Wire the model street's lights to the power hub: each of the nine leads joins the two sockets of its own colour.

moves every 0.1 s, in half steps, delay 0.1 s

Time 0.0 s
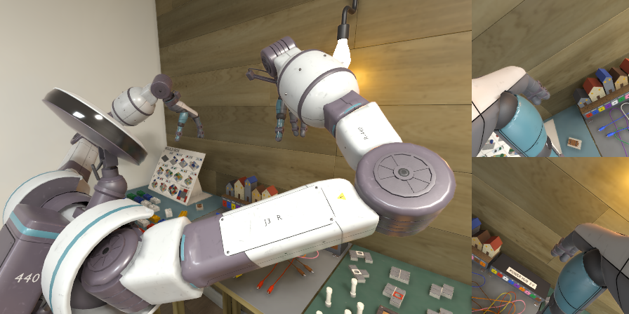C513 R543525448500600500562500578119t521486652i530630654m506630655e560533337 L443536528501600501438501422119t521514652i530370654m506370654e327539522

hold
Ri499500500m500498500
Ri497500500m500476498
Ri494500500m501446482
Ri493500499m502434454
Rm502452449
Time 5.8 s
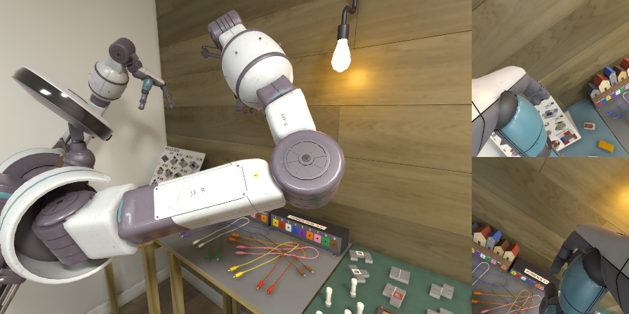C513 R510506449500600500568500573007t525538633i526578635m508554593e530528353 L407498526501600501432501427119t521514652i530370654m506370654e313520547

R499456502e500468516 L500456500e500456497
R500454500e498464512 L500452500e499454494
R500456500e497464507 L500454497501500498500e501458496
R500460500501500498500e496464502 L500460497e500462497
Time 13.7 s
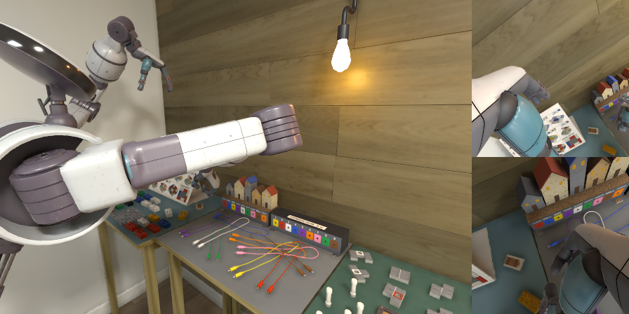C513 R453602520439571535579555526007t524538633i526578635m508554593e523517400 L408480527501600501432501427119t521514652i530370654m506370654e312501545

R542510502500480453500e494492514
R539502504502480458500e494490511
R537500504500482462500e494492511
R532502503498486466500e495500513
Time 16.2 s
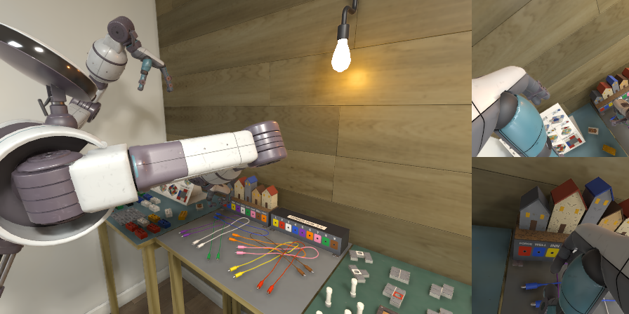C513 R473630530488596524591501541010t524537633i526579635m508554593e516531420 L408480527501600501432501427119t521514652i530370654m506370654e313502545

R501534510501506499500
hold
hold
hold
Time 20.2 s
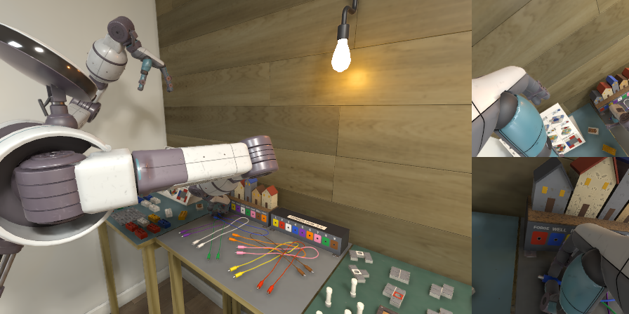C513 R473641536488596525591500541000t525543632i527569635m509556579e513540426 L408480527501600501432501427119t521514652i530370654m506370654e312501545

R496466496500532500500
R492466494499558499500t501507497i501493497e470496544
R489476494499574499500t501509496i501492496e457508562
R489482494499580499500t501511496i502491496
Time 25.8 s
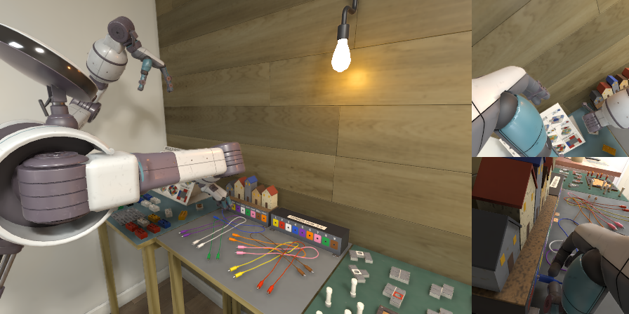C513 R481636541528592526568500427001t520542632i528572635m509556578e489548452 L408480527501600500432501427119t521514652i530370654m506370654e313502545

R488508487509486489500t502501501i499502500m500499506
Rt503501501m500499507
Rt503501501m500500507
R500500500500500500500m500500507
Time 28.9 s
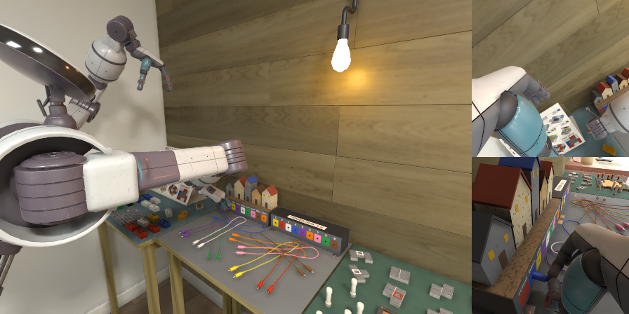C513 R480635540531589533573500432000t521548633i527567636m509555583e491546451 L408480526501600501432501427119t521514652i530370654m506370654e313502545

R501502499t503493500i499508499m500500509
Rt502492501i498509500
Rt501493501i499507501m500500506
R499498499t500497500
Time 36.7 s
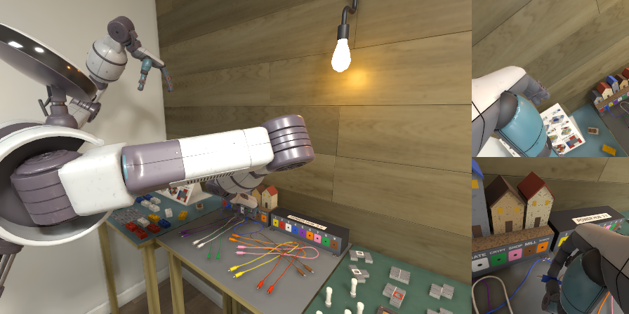C513 R510628495500596529600501498000t523544633i527568635m509556579e527524390 L408480527501600500432501427119t521514652i530370654m506370654e312501545

R609514412497566497500e510516461
R607522412497564500500e508520462
R603516420499562499500
R589516428499554499500
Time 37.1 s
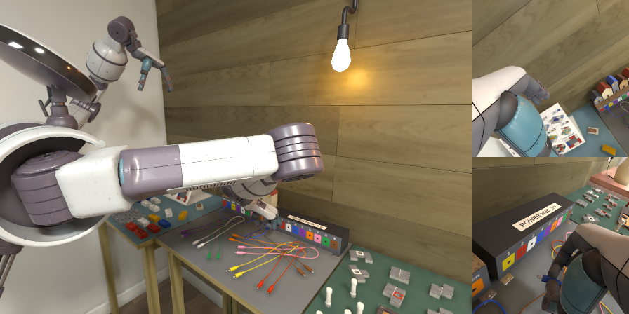C513 R535631475513596525587501450000t523544633i527568635m509556579e530528378 L408480527501600501432501427119t521514652i530370654m506370654e312501545

R570518440499542499500
R550512462499526499500
R525508483497512500500t502513494i502488493
Rt502509496i502492496m500500499
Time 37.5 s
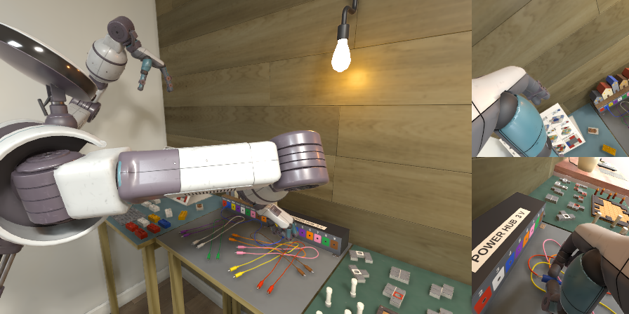C513 R545634466518596521575501433000t523544633i527568635m509556579e531531374 L408480527501600501432501427119t521514652i530370654m506370654e312501545

Rt501507497i501494497
Rt502507497
hold
R512502510503506497500
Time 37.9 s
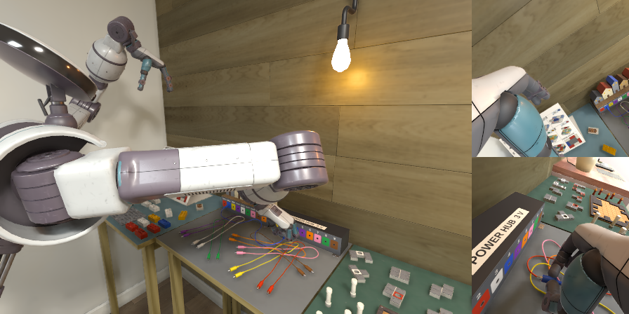C513 R545634466518596520574500433000t523544633i527569636m509556578e530531375 L408480527501600501432501427119t521514652i530370654m506370654e312501545

R527504529504512496500
R537504542506516495500e494506546
R537504545504516493500
R526504531503512494500t502509496i502492495m500500501
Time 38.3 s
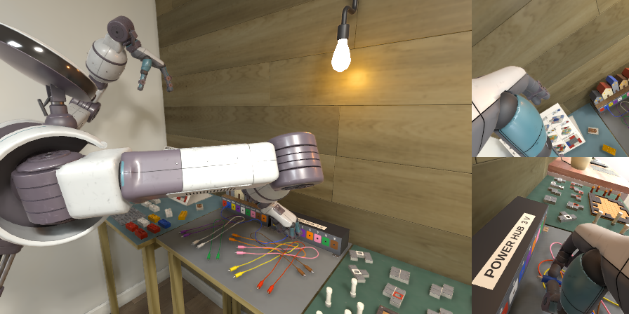C513 R552635473523595521567500426000t523544633i527569636m509556578e529532382 L408480527501600501432501427119t521514652i530370654m506370654e312502545

R512500513t502510495i502490494
R503500500t502511495
Rt501507497i501494497m500500499
hold
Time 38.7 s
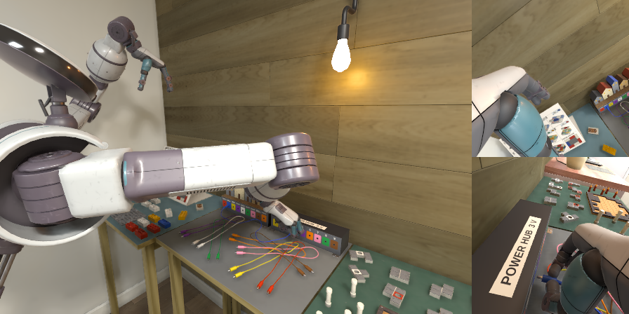C513 R554635475525594522565500424000t523544633i527568635m509556579e529533384 L408480527501600501432501427119t521514652i530370654m506370654e312502545

hold
R501500504499500501500
R504498504497500503500
R505498506
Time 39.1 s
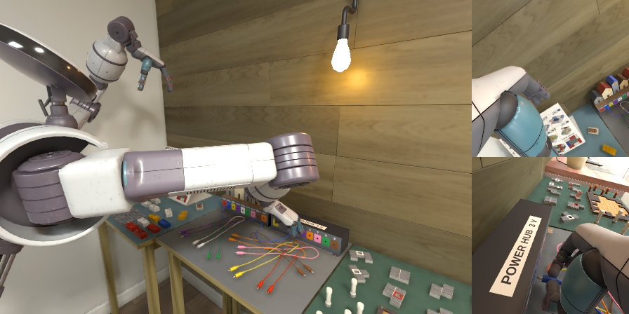C513 R554635475524595521566500424000t523544633i528569636m509556578e529533385 L408480527501600501432501427119t521514652i530370654m506370654e312502545

R505500506
R505502506
R505500506
R505500506i501493496m500500501
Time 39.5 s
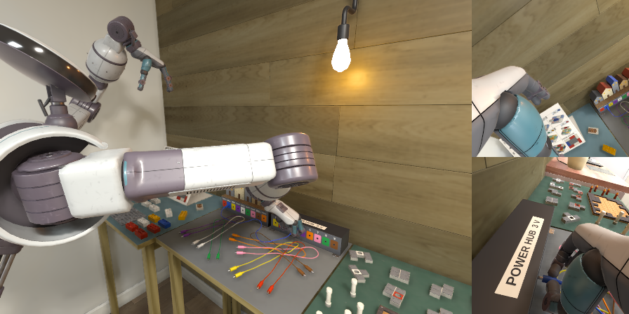C513 R555635476524595520566500424000t523544633i528569636m509556578e529533386 L408480527501600501432501427119t521514652i530370654m506370654e312502545

Rt503509496i502491495
R504500504t503510495i502490494
Rt503512495i502489494
Rt503513494i502487493
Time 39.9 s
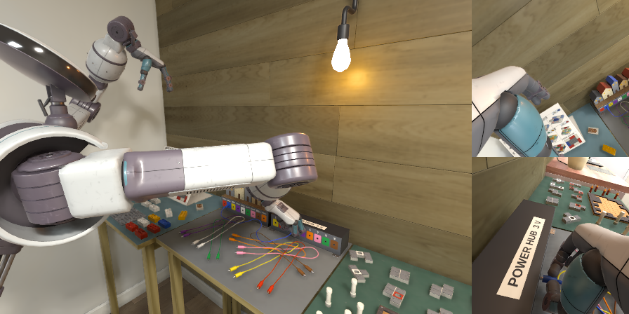C513 R555635477524595520565500424000t523544633i528569635m509556579e529533386 L408480527501600501432501427119t521514652i530370654m506370654e312502545

Rt504514493i503486492
hold
R504500507
R507500510501500499500
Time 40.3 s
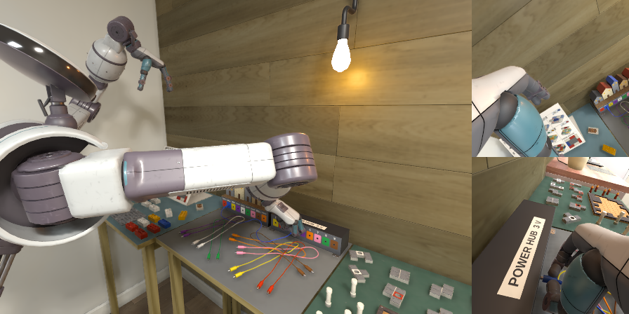C513 R555635477524595520566500424000t523545633i527569635m509556579e529533386 L408480527501600501432501427119t521514652i530370654m506370654e312502545

R508500512503500497500
R511500512503500497500
R512500513503500497500
R509498513
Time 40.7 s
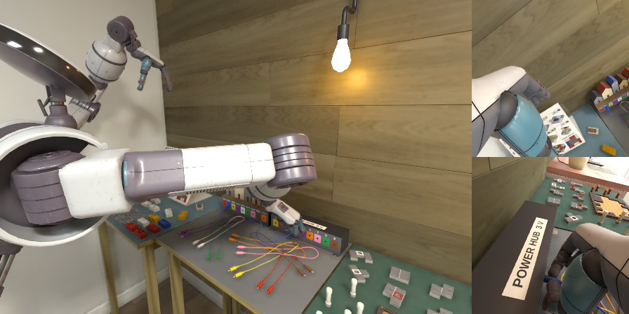C513 R556635478525594522565500424000t522545633i527569635m509556579e529534387 L408480527501600501432501427119t521514652i530370654m506370654e312502545

hold
hold
hold
R504498504t503507497i502493496
R501498499t501500500i500499500
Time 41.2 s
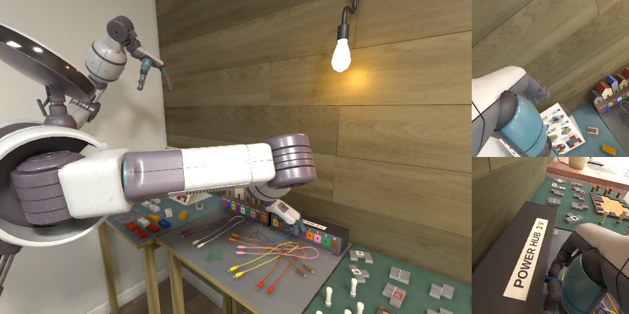C513 R557635478526594523565500424000t521545633i528569635m509556579e529534387 L408480526501600501432501427119t521514652i530370654m506370654e312502545

Rt500499500i500501500
R500500500
R495500494t500499500i500501500
R488500487t500499500
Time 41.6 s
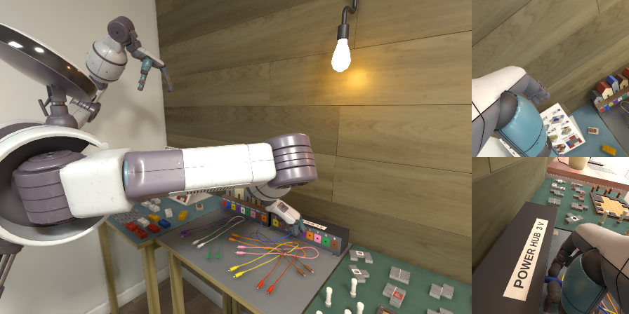C513 R556635478526594523566500424000t521543633i527571636m509556579e529534386 L408480527501600501432501427119t521514652i530370654m506370654e312502545

R485500484t500495500i499504499
R485500484
Rt500498500i499504500m500499502
R497500497t502501500m500499507
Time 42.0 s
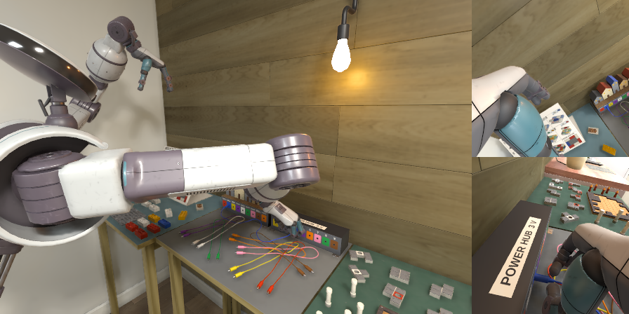C513 R554635475526594523566500424005t521539633i527574635m509556579e529533384 L408480527501600501432501427119t521514652i530370654m506370654e312502545

Rm500500507
Rt502501500m500500507
R499500499t501499501i500502500m500500507
R495496494t501498501i500503500m500499506
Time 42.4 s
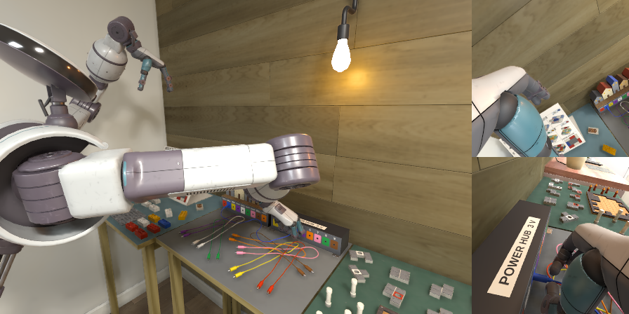C513 R554635475526594523565500424004t523540633i526576635m509555587e529533384 L408480527501600501432501427119t521514652i530370654m506370654e312502545

R490490490t501498500
R478482485m500500502
R465480480500494500500
R447484484500470503500e504476461
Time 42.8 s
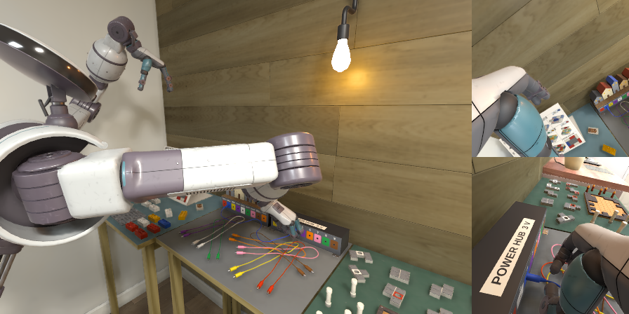C513 R549632472526594523567500425007t524538633i526578635m509555592e530532380 L408480527501600500432501427119t521514652i530370654m506370654e312502545

R435490492500442503500e506472439
R432494500498422504500e505474429
R435500506497412506500e504484422
R437498515498408507500e503492415
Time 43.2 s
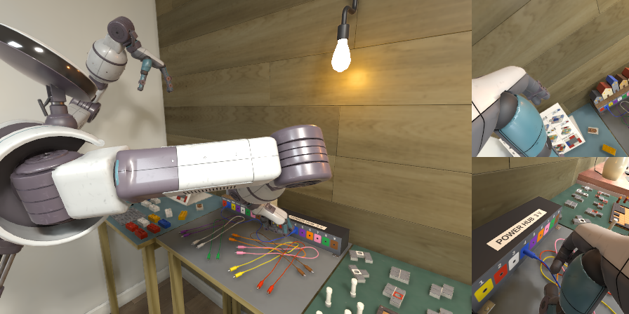C513 R537630472513595530591501458008t524538633i526579635m509555593e531528371 L408480527501600500432501427119t521514652i530370654m506370654e312502545

R439502516498408507500e502514411
R438502519498408504500e500516418
R440500520498408504500e497522432
R438502522497408506500e498510448
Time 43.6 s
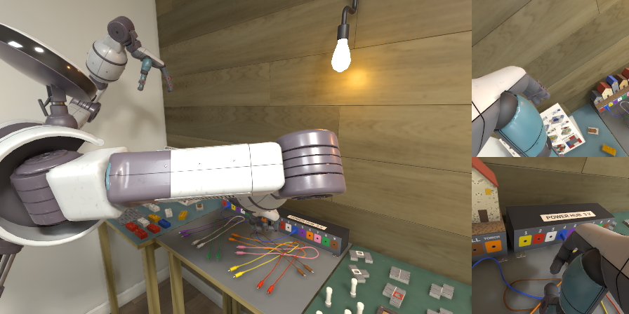C513 R523630475490596528598504521008t524538633i526579636m509555593e531528356 L408480527501600501432501427119t521514652i530370654m506370654e312501545

R440504523496410504500e498500472
R444506522497414503500e499500490
R448508521497420503500e500490511
R456514517499436501500e501492521
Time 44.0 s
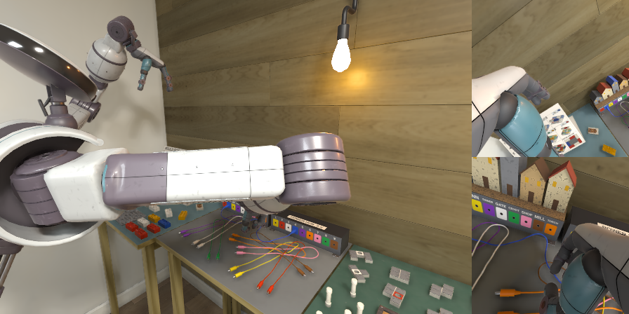C513 R510632479476596512567507574008t524538633i526579636m509555593e531529350 L408480527501600501432501427119t521514652i530370654m506370654e312501545

R465508516500452503500e501500521
R480508508500472503500e501508513
hold
R500500500
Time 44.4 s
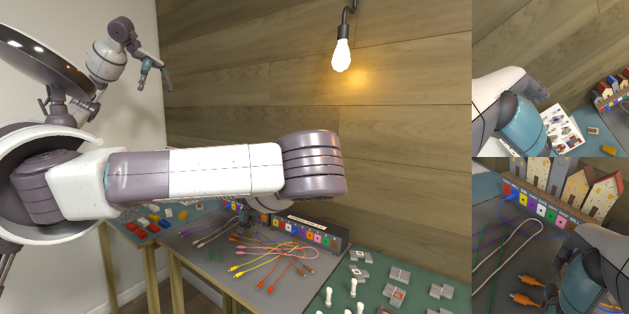C513 R503634481472596504542509590008t524538633i526579636m509555593e531528354 L408480527501600501432501427119t521514652i530370654m506370654e312501545

hold
R497502500
R484510509
R468518516
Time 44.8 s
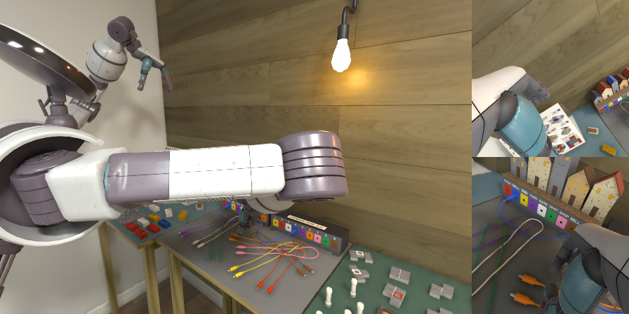C513 R503634480472596504542509590008t524538633i526579636m509555593e531528354 L408480527501600501432501427119t521514652i530370654m506370654e312501545

R464528520
R470534514501500501500
R481530509
R491522503
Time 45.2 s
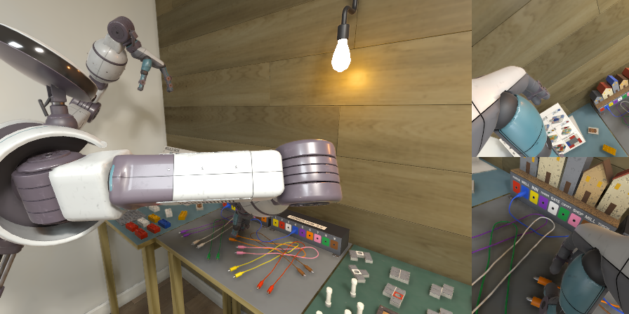C513 R496640484471596504542509590008t524538633i526579636m509555593e531534359 L408480527501600501432501427119t521514652i530370654m506370654e312502545

R499510501
hold
hold
hold
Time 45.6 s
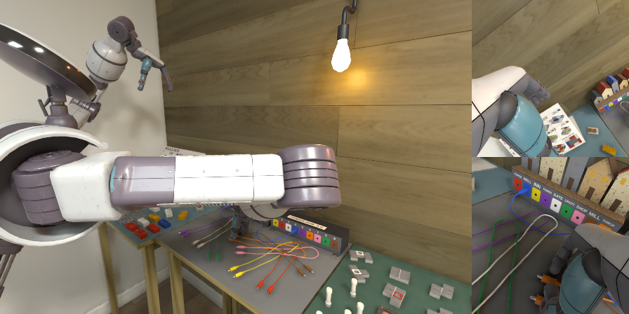C513 R496641484471596505542508590008t524538633i526579635m509555593e531535360 L408480527501600501432501427119t521514652i530370654m506370654e312501545

Rt500501500i500499500
Rt500505500i500495500
hold
Ri501495500
Rt500502500i501495500
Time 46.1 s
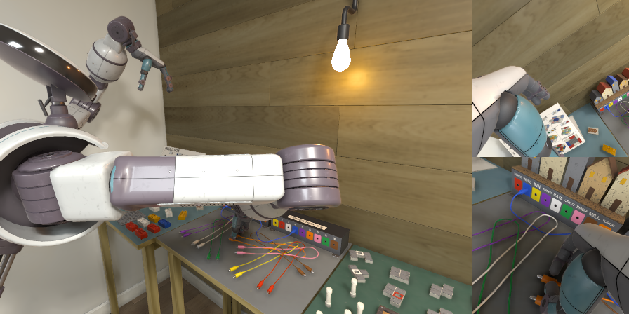C513 R496641484471596505542508590002t524542633i527575636m509555593e531535360 L408480527501600501432501427119t521514652i530370654m506370654e312502545

Rt500502500i501495500
Rt500503500i500495500
Rt500499500i500499499
Rt500502499i500497498m500499499
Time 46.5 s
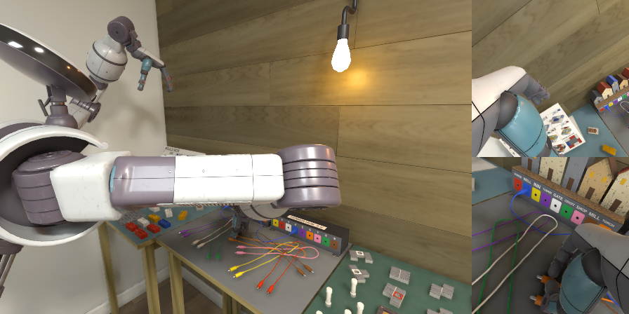C513 R496641484471596505542508590000t524543634i527570636m509555593e531535360 L408480527501600501432501427119t521514652i530370654m506370654e312502545

Rt501505497i501495497m500499496
Rt501507497i501494497
Rm500500496
Rt501508497i501493497m500500496
